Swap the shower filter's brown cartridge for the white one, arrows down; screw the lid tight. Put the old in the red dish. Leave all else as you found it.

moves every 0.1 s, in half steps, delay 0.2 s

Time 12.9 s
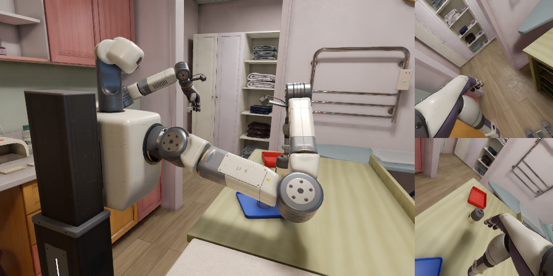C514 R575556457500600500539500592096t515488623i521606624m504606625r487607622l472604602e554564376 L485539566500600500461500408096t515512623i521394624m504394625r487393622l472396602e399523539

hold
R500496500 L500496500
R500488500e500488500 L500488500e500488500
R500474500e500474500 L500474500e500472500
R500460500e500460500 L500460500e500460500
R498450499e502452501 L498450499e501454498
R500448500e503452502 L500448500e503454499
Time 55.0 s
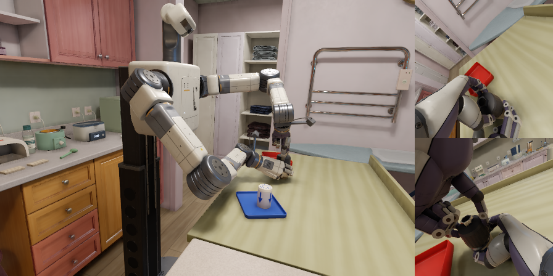C514 R585591493557550565575500434048t516515624i525578625m507578625r490542556l478542551e503565405 L585576494500600500464500407048t516487625i525424625m507424625r490457556l478458551e576497546

hold
L500500500
L500496502
L500480502500506500500
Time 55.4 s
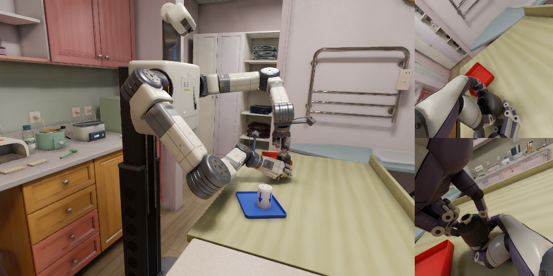C514 R585591493557550565575500434048t516515624i525578625m507578625r490542556l478542551e503564405 L585575494500600500464500407048t516487625i525424625m507424625r490457556l478458551e576496545

L502464502500512500500e492460505
L510452503500516500500e489444507
L523448506500520500500e487448515
L546460514500526500500e491466529
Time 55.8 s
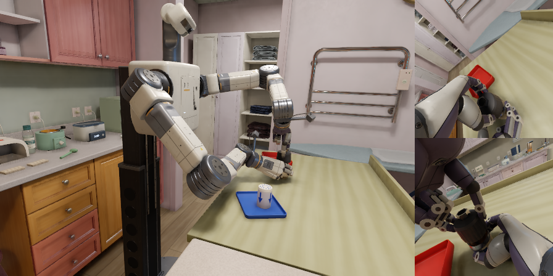C514 R585591493557550565575500434048t517515624i525578625m507578625r490542556l478542551e503565405 L586570494500600500459500409048t517487625i525424625m507424625r490457556l478458551e575493546

L566476520500532500500
L587490526500536500500
L599496529500536500500
L605500530500536500500
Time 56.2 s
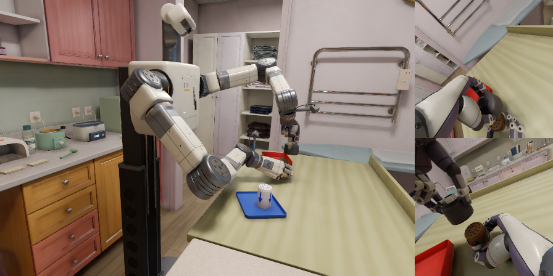C514 R585591493557550565575500434048t516515624i525578625m507578625r490542556l478542551e503565405 L595563497500600500443500418048t517487625i525424625m507424625r490457556l478458551e573485551

L603502530500536500500
Ri496473493m499478493 L591510527500536498500
L574520521500534498500
L550538513500530498500
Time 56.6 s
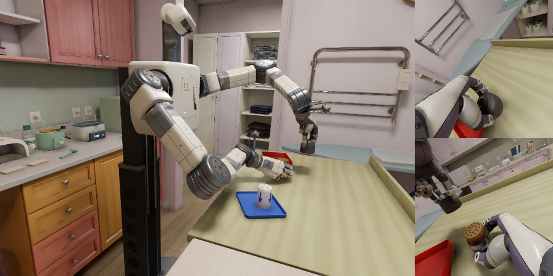C514 R585591493557550565575500434048t516515624i525578625m507578625r490542556l478542551e503565405 L616563503499600500424500435048t517487625i525424625m507424625r490457556l478458551e573487560

L527556507500526500500
L510578503500528500500
L504592500498530500500e505540508
L500582500498526498500
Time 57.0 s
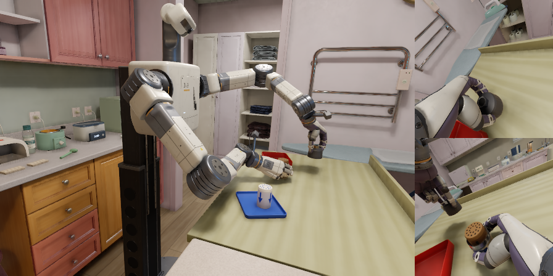C514 R585591493557550565575499434048t516515624i524578625m507578625r490542556l478542551e503565405 L625572506499600501412500452048t517487625i525424625m507424625r490457556l478458551e573491564

L500562500498518498500e503536506
L498544500500510500500e501532508
L500532500e502524500
L500518500e502508496
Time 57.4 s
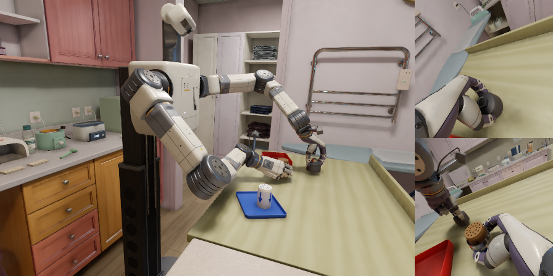C514 R585591493557550565575499434048t516515624i524578625m507578625r490542556l478542551e503565405 L625587505500600500406500467048t517487625i525424625m507424625r490457556l478458551e573499566

L500508500e502506496
Le500500500
hold
hold
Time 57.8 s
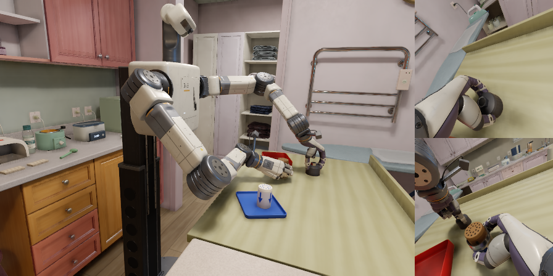C514 R585591493557550565575499434048t516515624i524578625m507578625r490542556l478542551e503565405 L625590505500600500405500468048t517487625i525424625m507424625r490457556l478458551e574502565

hold
Lt502475496i497513498m499513497
L500502500t500501500i500501500m500501500
Lt500502500i500498500m500498500
Lt500503500i501496500m500496500
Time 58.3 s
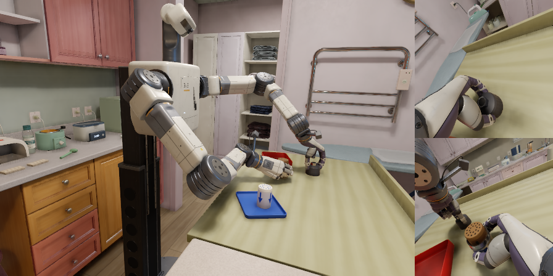C514 R585591493557550565575499434048t516515624i524578625m507578625r490542556l478542551e503565405 L625590506500600500405500468049t517488625i525423626m507424625r490457556l478458551e574502565

Lt500508499i500490500m500490500r500501502l500501501
L502498500500502500500t499508499i499488500m500488500r500504504l501502505
L502480500500508500500t499504500i499494500m500494500r500501505l500501503
L502456500500516500500t499499500r500501503l501502505
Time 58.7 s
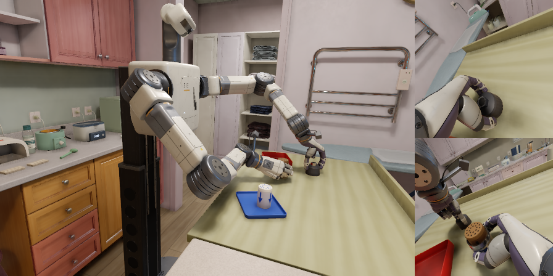C514 R585591493557550565575499434048t516515624i524578625m507578625r490542556l478542551e503565405 L625590505500600500405500468064t516494624i525416626m507416626r490458557l478458552e574502565

L500430500500524500500t499497500i499502500r500499504l501501504
L498418500498530500500r500500504e480454542
L488422497498530500500
L475438494500528500500t500499500r500500502l500500502
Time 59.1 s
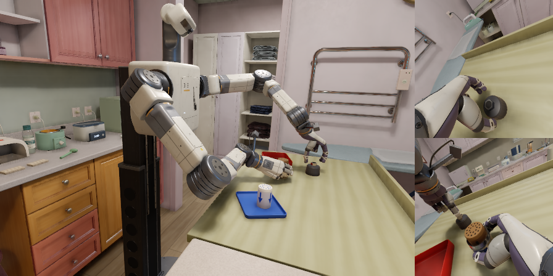C514 R585591493557550565575499434048t516515624i524578625m507578625r490542556l478542551e503565405 L625580505500600500402500480068t515495624i524412626m507412626r490459562l479461558e572498570

L452462486500530500500
L434478480500536500500r500501501
L411492474500540500500r500501501
L399496472500540500500e486494525
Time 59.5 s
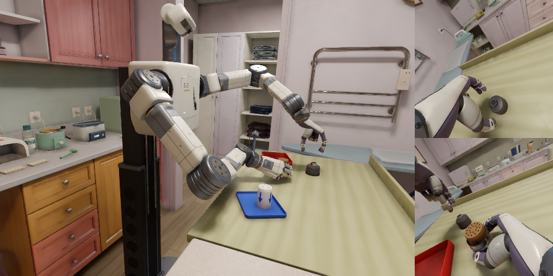C514 R585591493557550565575499434048t516515624i524578625m507578625r490542556l478542551e503565405 L618569504500600500400500501067t515494624i524413626m507412626r490459565l479461560e568492577

L395502472500540500500e488494521
L399504472500540502500e491494515
L415510474500538502500
Rt503546484 L432518480500534502500
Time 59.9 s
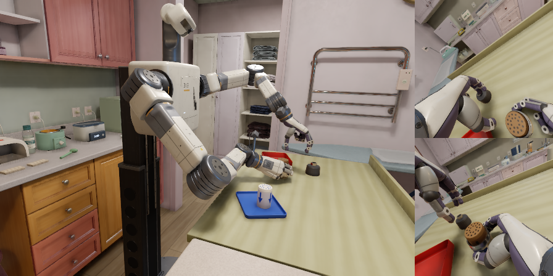C514 R585591493557550565575499434048t516515624i524578625m507578625r490542556l478542551e503565405 L598568498501600500404501529067t515494624i524413626m507412626r490460566l479461560e565491583

L459534490500526502500
L480544496500520502500
L494544499500512500500e504542504
L500538498
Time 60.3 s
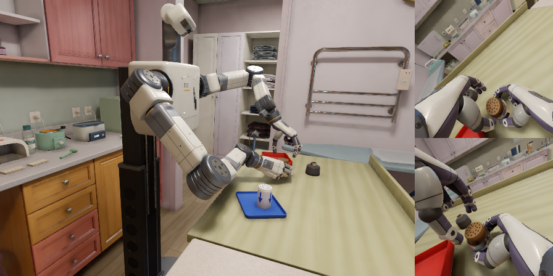C514 R585591493557550565575499434048t516515624i524578625m507578625r490542556l478542551e503565405 L586574494500600500414500550067t515494624i524413626m507412626r490460566l479461560e565494584

L502524500
L502512500498500500500
hold
hold
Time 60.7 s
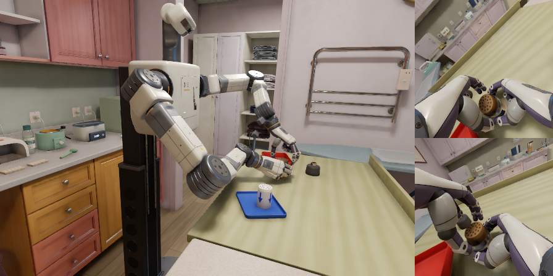C514 R585591493557550565575500434048t516515624i524578625m507578625r490542556l478542551e503565405 L586579494500600500415500552067t515494624i524413626m507412626r490460566l479461560e566499584

hold
Lt500494500i500504500m499505500
hold
Lt500494500i500504500m500505500
Lt500495500i500504500m500505500
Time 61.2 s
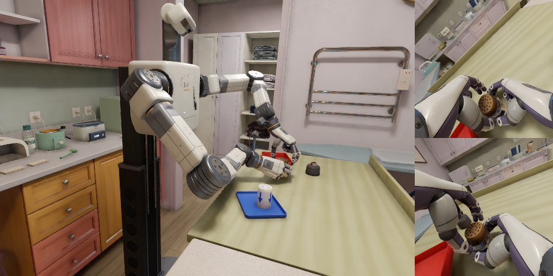C514 R585591493557550565575500434048t516515624i524578625m507578625r490542556l478542551e503565405 L586580494500600500415500552061t515491624i524415626m506415626r490460566l479461560e566499585

Lt500496500i500505500m500505500
Lt500496500i500504500m500505500
Lt500496501i500505500m500505500
Lt500496500i500505500m500506500
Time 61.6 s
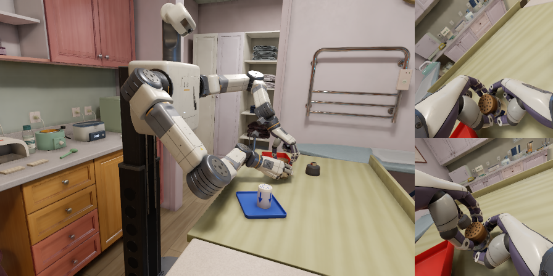C514 R585591493557550565575500434048t516515624i524578625m507578625r490542556l478542551e503565405 L586580494500600500415500552048t515485624i524421626m506422626r490460566l479461560e566499585

Lt500496500i500506500m500506500
Lt499500500i500506500m500503500
Li500506500m500500499
Lt500488498i500505499m500506498r500500499l500500499
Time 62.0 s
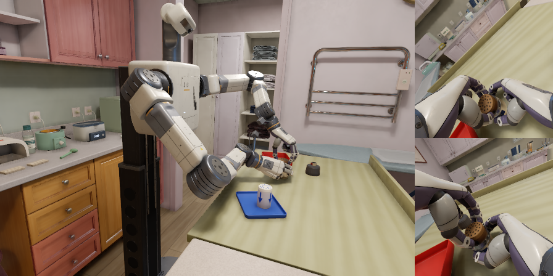C514 R585591493557550565575500434048t516515624i524578625m507578625r490542556l478542551e503565405 L586580494500600500415500552041t515483625i524426626m506427626r490460566l479461560e566499585

Lt502475494i499509497m500511496r500500497l500500497
Lt503474494i499510497m500512497l501500497
Rt502546483 L500490500500504500500t503477495m500511497r500500497
L500474500500512500500t503476494i498512497m500513496r500500497l501499498
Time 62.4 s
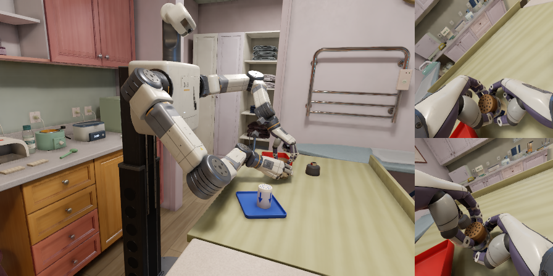C514 R585591493557550565575500434048t516515624i524578625m507578625r490542556l478542551e503565405 L586580494500600500415500552038t515481624i524428625m506428625r490460564l478461558e566499585

L500452500500522500500l501500498
L500434500500530500500t502475494i498513497r500500497l500500498
L500428504500534500500t503471492i498514497m499514495l500500498
L501434512500534502500t503468491i498515497m499516495r500499497l500500498
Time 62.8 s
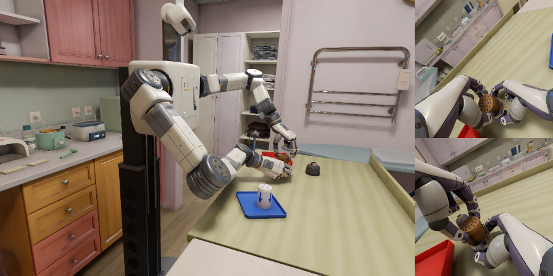C514 R585591493557550565575500434048t516515624i524578625m507578625r490542556l478542551e503565405 L586573494500600500421500561038t515481624i524428625m507428625r490460561l479460555e564496587

L504450526500532502500t503468490i498516496l500499498
L506468540500534500500l500499498e459510554
L509482555500536500500t503468490r499499499e454524561
L510492565500536500500e450526561
